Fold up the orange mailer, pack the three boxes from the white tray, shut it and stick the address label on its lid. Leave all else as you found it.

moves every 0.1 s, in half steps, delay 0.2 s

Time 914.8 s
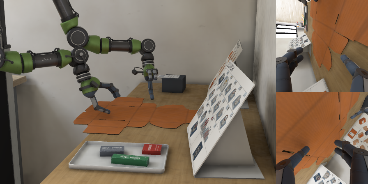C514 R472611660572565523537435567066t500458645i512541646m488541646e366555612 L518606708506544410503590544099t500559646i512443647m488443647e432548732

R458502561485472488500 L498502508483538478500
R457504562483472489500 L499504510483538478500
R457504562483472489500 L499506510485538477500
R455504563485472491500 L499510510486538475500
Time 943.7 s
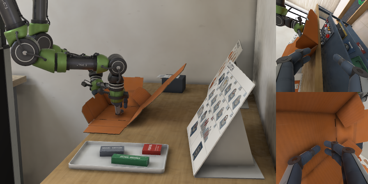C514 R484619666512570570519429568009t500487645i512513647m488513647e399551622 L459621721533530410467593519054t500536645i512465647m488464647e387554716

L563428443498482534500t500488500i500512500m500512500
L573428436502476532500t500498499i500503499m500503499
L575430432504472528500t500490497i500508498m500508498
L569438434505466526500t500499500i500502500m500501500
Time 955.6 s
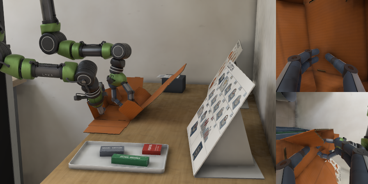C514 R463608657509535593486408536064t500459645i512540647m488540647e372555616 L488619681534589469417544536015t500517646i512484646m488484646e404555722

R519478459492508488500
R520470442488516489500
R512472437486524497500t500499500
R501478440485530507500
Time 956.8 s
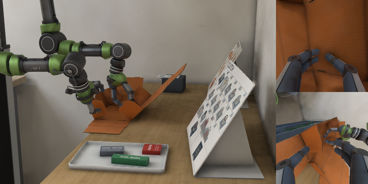C514 R462603640533547582506413548065t500458645i512540647m488540647e361554618 L488619681534589469417544536015t500517645i512484646m488484646e404555721

R495490482t500496500i500504500m500504500
R488482463501504502500t500487500i500513500m500513500
R489486454505526518500t500480500i500521500m500521500
R496502457510550537500t500477500i500526499m500526499
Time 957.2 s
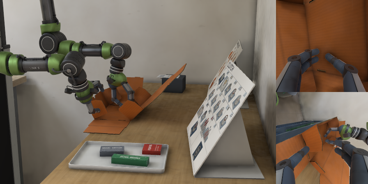C514 R462602638533548581506413548068t500456646i512542647m488542647e361554619 L488619681534589469417544536015t500517645i512484646m488484646e404555721

R505514463514568551500t500480500i500521499m500521499
R506520465517576556500i500513499m500513499
R505520468520580556500t500492500i500507500m500507500
R504518469521580558500i500503500m500503500
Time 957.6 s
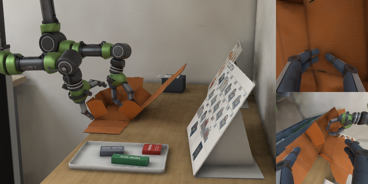C514 R461603630547552572541415535125t500429646i512571647m488571647e360554620 L488619681534589469417544536015t500517645i512484646m488484646e404555721

R502518470521580558500
R501516473520580556500
R501516476522580555500
R499516477522582555500
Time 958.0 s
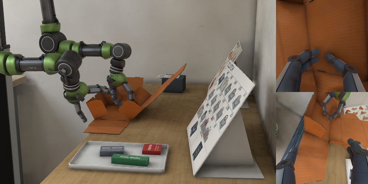C514 R462606625558562554574433498126t500425646i512574647m488574647e361554620 L488619681534589469417544536015t500517645i512484646m488484646e404555721

R500514478524582556500
R500514481524582556500
R501512483524580556500
R500510486526580555500
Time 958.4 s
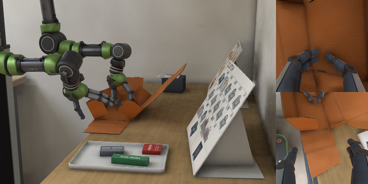C514 R462608621557574535580461454126t500425646i512574647m488574647e362555620 L488619681534589469417544536015t500517645i512484646m488484646e404555721

R501508487526578555500
R501508487526578555500
R502506489527578556500
R505504490527580556500
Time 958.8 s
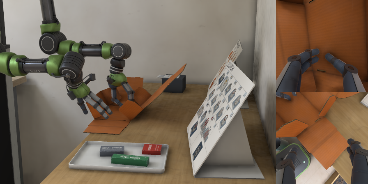C514 R461610618545586523557493418126t500425646i512574647m488574647e366555619 L488619681534589469417544536015t500517645i512484646m488484646e404555721

R507502493528580558500
R508502495528578558500
R511500498528578558500 Lt500523504
R513500501528576558500
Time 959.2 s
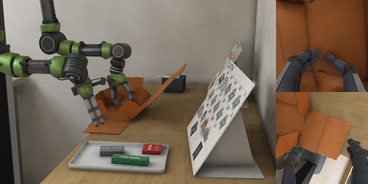C514 R462611616525594522513519403126t500425646i512574647m488574647e370555617 L488619681534589469417544536015t500517645i512484646m488484646e404555721

R516500506530578557500
R521500510530576557500 Lt500522505
R523502514531576556500
R525502517531576556500
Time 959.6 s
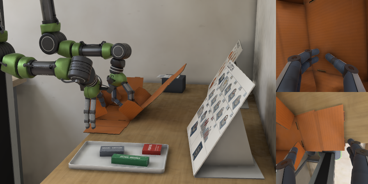C514 R463611617504595531462531413126t500425646i512574647m488574647e375555615 L488619681534589469417544536015t500517645i512484646m488484646e404555721

R527508516531576556500
R530512516534576556500
R533518517536576555500
R535522518539574556500
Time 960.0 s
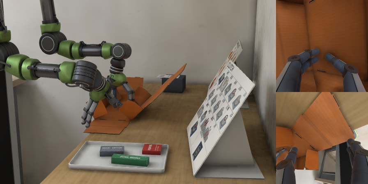C514 R467611620493588547425526439126t500425646i512574647m488574647e378555614 L488619681534589469417544536015t500517645i512484646m488484646e404555721

R537528517539574556500
R538528514538568554500
R525522510527548537500
R516512506515526519500
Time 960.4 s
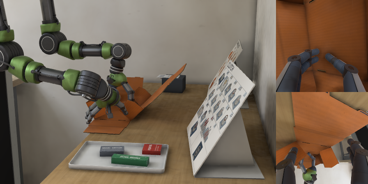C514 R473615623492570571401503486126t500425646i512574647m488574647e383554612 L488619681534589469417544536015t500517645i512484646m488484646e404555721

hold
hold
R500500500
hold
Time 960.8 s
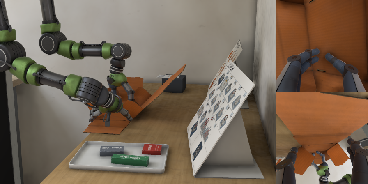C514 R475617624494565576400495497126t500425646i512574647m488574647e384554612 L488619681534589469417544536015t500517645i512484646m488484646e404555721

Rt500498499i500502499m500502499
Rt500491495i500509496m500509496
Rt500481488i500519489m500519489
Rt500476484i500524485m500524485
Rt500480485i500521485m500520485
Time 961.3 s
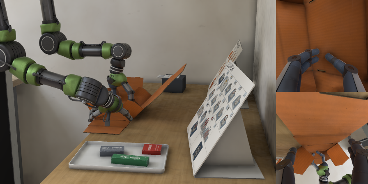C514 R475617624494565576400495497126t500420643i512579645m488579645e384554612 L488619681534589469417544536015t500517645i512484646m488484646e404555721

hold
Rm500506495
Ri500502498
hold
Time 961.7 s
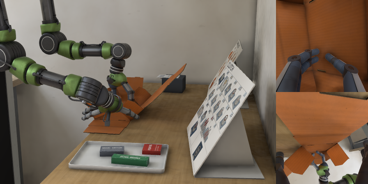C514 R475617624494565576400495497126t500398628i512602629m488601630e384554612 L488619681534589469417544536015t500517645i512484646m488484646e404555721

R503508505
R504524514
R507530526499502503500 Lt500521505
R512524540
R514512551
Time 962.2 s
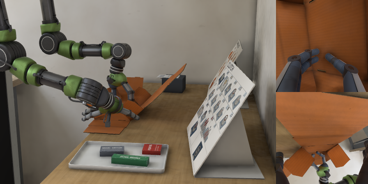C514 R475619625494565576400495497126t500398628i512602629m488603628e385554612 L488619681534589469417544536015t500517645i512484646m488484646e404555721

R514504558498502501500
R512500559
R512500559500504500500
R499498550502502496500
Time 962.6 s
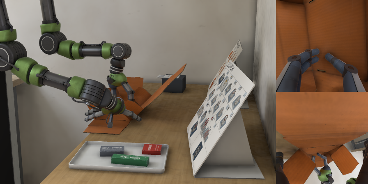C514 R477621633494565576400494498126t500398628i512602629m488603628e385554612 L488619681534589469417544536015t500517646i512484646m488484646e404555722

R479496533503498491500
R466494522503498486500 Lt500522505
R471496521502504484500t500499499
R482500528500514488500
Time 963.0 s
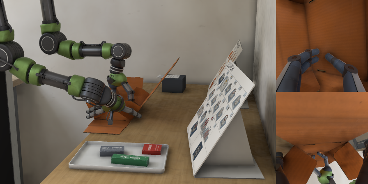C514 R476620640498564576400498499126t500398627i512602629m488603628e380555615 L488619681534589470417543536015t500517646i512484646m488484646e404555721

R493504533500520488500t500499499
R498504530499518491500
R500502522
hold
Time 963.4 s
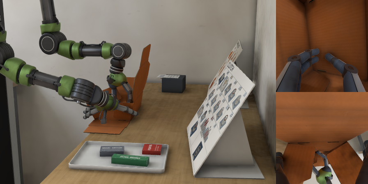C514 R474620644511564576401504511126t500397626i512602629m488603628e371555616 L488619681534589470417544536015t500517646i512484646m488484646e404555721

hold
hold
R502494511502496499500i500495503m500495503
R503490512506498501500i500487508m500486508
R504486514507500503500i500487508m500487508 Lt500521504
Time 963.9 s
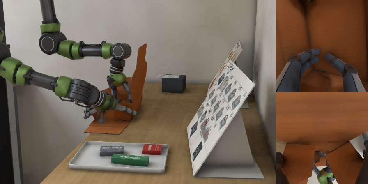C514 R474621644514564576401505514126t500397626i512602629m488603628e369555617 L488619681534589470417544536015t500517646i512484646m488484646e404555721

R506484513508500502500i500488508m500503498
R508484512507502500500i500489508
R508482512507502500500i500488508
R506482513508502502500t500503503i500499500m500492505
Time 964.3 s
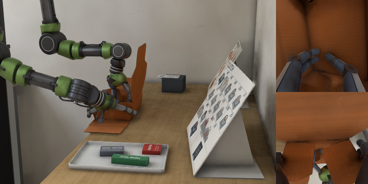C514 R474619645514560579401502516126t500397626i512588638m488596632e369555617 L488619681534589470417544536015t500517645i512484646m488484646e404555722

R505482511508502502500t500504503m500488507
hold
Rt500506505i500499500m500495503
Rm500499501
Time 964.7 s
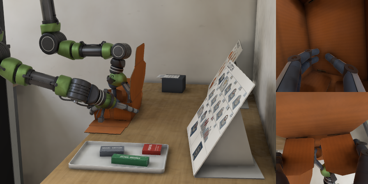C514 R475617646516557581402500519126t500396626i512584641m488594634e369555617 L488619681534589470417544536015t500517645i512484646m488484646e404555722

Lt500522504
hold
Rm500498501
Rt500522514i500486506m500495505
Ri500483506 Lt500522505
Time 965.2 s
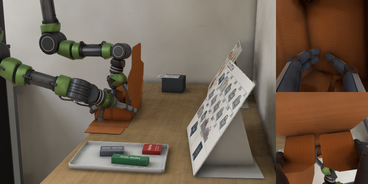C514 R475616646516555582402500520126t500399628i512583640m488592635e369555617 L488619681534589470417544536015t500517645i512484646m488484646e404555721

Ri500483506m500494505
R499500510i500483505m500496503
Ri500483505
hold
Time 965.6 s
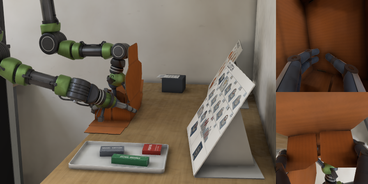C514 R475616646517555581402500521126t500406634i512576643m488589639e369555617 L488619681534589470417544536015t500517645i512484646m488484646e404555721

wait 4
L486492490495506496500t500531503i500491500m500491500
L477460479492512491500t500543500i500482500m500482500
L468422473488514482500t500549496i500476500m500476500
L467394479486512475500t500541493
Rt500511506i500483505m500496502 L478374495485506467500t500510497
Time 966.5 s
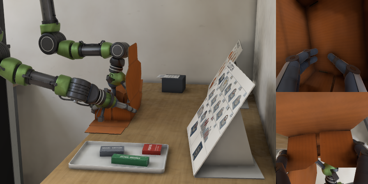C514 R476616646516555582402499520126t500409636i512576643m488589639e369555617 L487615679535588467420546538049t500541648i512474647m488474647e400555723

R497502502 L488376518485506467500t500484501
Rm500497502 L488410544481514474500t500477503
R499504498m500499501 L483450569479526485500t500481502
L475482586477536491500
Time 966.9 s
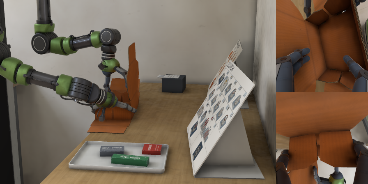C514 R475616647516556582402500519126t500410636i512575643m488587639e369555617 L484598678546579460430560538084t500561644i512460647m488460646e391555726

L469496592477540494500
L466506591474538493500
L463516586472536494500
L461528583467532493500
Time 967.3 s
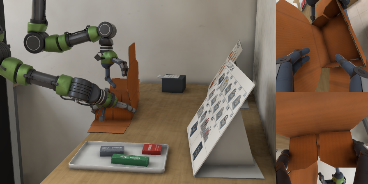C514 R476616647515556582402500519126t500410636i512575643m488589639e369555617 L480592691541568440443571541066t500543646i512460647m488460646e381554725

L457538578464528492500
L453548578460524490500
L450552578461520487500
L450556578462518482500
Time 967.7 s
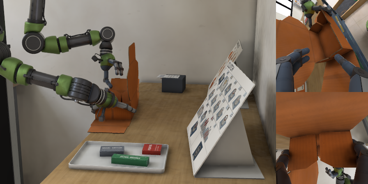C514 R476616647515556582402499519126t500410636i512575643m488589639e369555617 L473596705531553421453580536066t500543646i512460647m488460646e382554719

L453560578464516478500
L460566578466512477500
L469570580467504479500
L484570577469490489500
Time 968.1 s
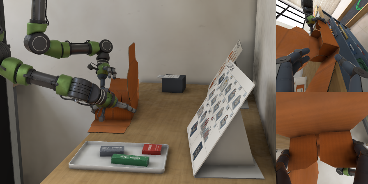C514 R475616647515556582402499519126t500410636i512575643m488589639e369555617 L466604716527534410463590522066t500542646i512460647m488460646e386554717

L497566569472480501500
L503546546480482506500
hold
L500508507
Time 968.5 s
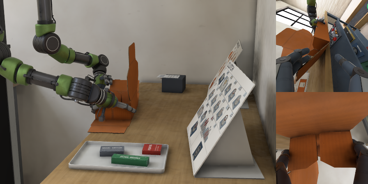C514 R476616647515556582402499519126t500411636i512575643m488589639e369555617 L463616730533512406469595501066t500542646i512460647m488459646e398555726

hold
hold
hold
hold
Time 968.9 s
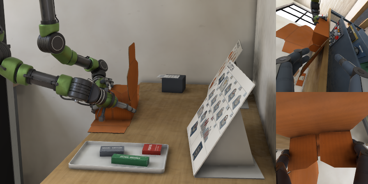C514 R475616647515556582402499519126t500411636i512575643m488589639e369555617 L463618732536510407468595498066t500542646i512460647m488459646e399555727

hold
L497498499
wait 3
L487520509500496500500
L477540520500492500500
L470558527500488500500
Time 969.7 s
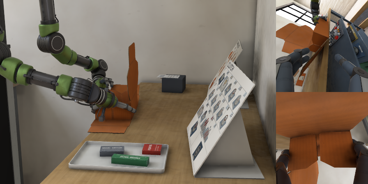C514 R476616647515556582402499519126t500411636i512575643m488589639e369555617 L463618732536510407468595498066t500542646i512460647m488459646e399555727

L474558526500488500500
L507536515500498500500
L544508498500510500500
L566480484501518497500
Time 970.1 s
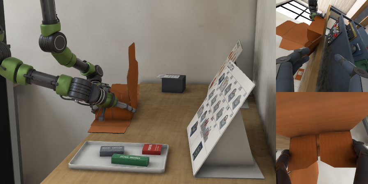C514 R475616647515556582402499519126t500411636i512575643m488589639e369555617 L459627736541509409468595495066t500542646i512460647m488459646e402555731

L564462473500520493500
L545446463500520488500
L530432459501518483500
L517424453502516482500
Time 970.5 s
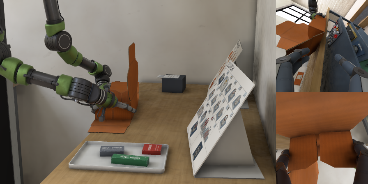C514 R476616647515556582402499519126t500411637i512575643m488589639e369555617 L469624734533508406470595498066t500542646i512460647m488459646e406554734

L513420451504514481500
L515430450506518480500
L519442449510522479500
L527458449514528477500
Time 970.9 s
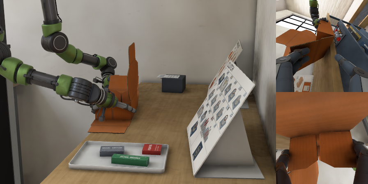C514 R476616647515556582402499519126t500411636i512575643m488589639e369555617 L472612726524508403480598503066t500542646i512460647m488459646e403555729

L531468449518532476500
L534480449523532480500i500499500
L533490452526530485500
L530498454532528491500
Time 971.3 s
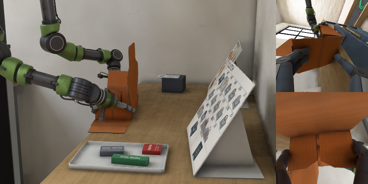C514 R476616647515556582402499519126t500411637i512575643m488589639e369555617 L476605718510514401494599513066t500542646i512460646m488459646e401555727

L529504457537526495500
L527506461541522497500
L522506464543516496500
L513502468546510497500
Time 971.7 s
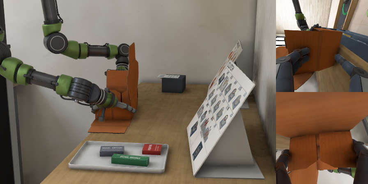C514 R476616647515556582402499519126t500411637i512575643m488589639e369555617 L481605710495532405502595532066t500542646i512459646m488459646e404555727

L502498470546504494500
L497498473546500494500
L495498477546498494500
L494502480546498494500i500500501
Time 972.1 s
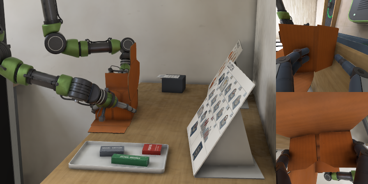C514 R476616647515556581402499519126t500410636i512575643m488589639e369555617 L484606706490555417507584554066t500542646i512459646m488459646e404555726

L495504484548498493500m500500501
L495508484547498491500
L495512484547496491500
L493514474541496490500
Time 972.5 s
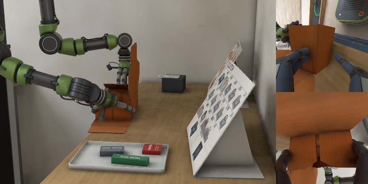C514 R476616647515556582402499519126t500410636i512575643m488589639e370555617 L484607704494577436510564576066t500542646i512459646m488459647e399555724

L491516461537496488500
L487520444533496488500
L487522437528494489500
L490516452519496492500i500502500m500501500
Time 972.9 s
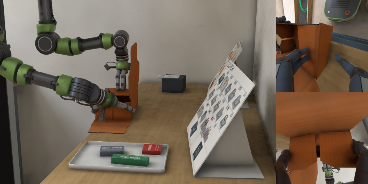C514 R476616647515556582402499519126t500410636i512575643m488589639e370555617 L483609698500589454511545588067t500542646i512457647m488458647e396555724

L493510474i500503500
Lm500501500
hold
hold
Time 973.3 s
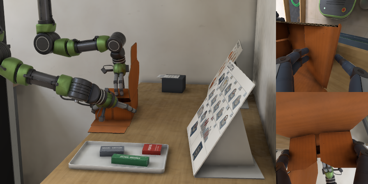C514 R476616647515556582402499519126t500410636i512575643m488589639e369555617 L482610692504592462511538592067t500543646i512459647m488459647e396555724

L495518503511500495500i500501500m500504500
L493530504522500490500m500505500
L493536507528500489500i500500501m500500499
L492532510528500489500t500494499i500505500m500503499
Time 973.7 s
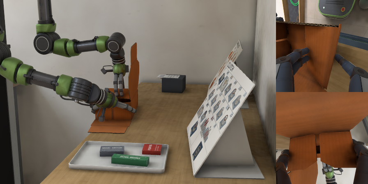C514 R476616647515556582402499519126t500410636i512575643m488589639e369555617 L482612693506594466512533594065t500543646i512459646m488461647e395555724

L492524513526498488500
L493520514521498489500t500494499i500506499m500504500
L493514514516498487500t500495499i500506499m500505500
L494510516511500488500t500495500i500506500m500505500
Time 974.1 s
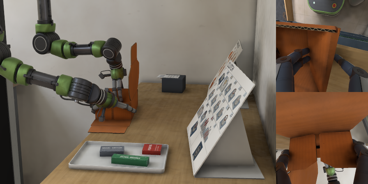C514 R476616647515556582402499519126t500410636i512575643m488589639e369555617 L481616694512597479513519597059t500538645i512461647m488463646e395555725

L494506516504500488500t500496500i500506500m500505500
R498502501 L494504516496502491500t500496500i500506500m500505500
L495502515485504495500t500496500i500506500m500505500
L499500513477506501500t500495500i500507500m500505500
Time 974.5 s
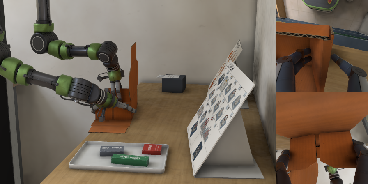C514 R476616647515556582402499519126t500411637i512575644m488589639e369555617 L481618697519597484514513598049t500532645i512465646m488467646e391555727

L499500510471506502500t500495499i500508499m500506499
L501498509469506504500t500494499i500509499m500507499
Rm500497503 L500496507467504505500t500494499i500509499m500507499
Rm500496503 L498494508467502505500t500493499i500509498m500507499
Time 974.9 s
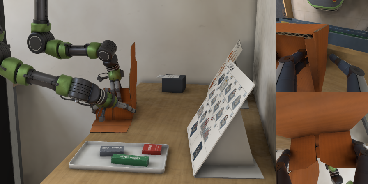C514 R476616647515556582402499519126t500412637i512575644m488588639e370555617 L481618698517594470517528595038t500526644i512470646m488472646e387555728

L497492507464502504500t500493499i500509498m500507499
Rt500509504i500491502 L498492504466500503500t500491498i500509498m500507499
Rt500511505i500492502 L499492503473500503500t500491498i500509499m500506499
L498494501484500501500t500491498i500509499m500507499
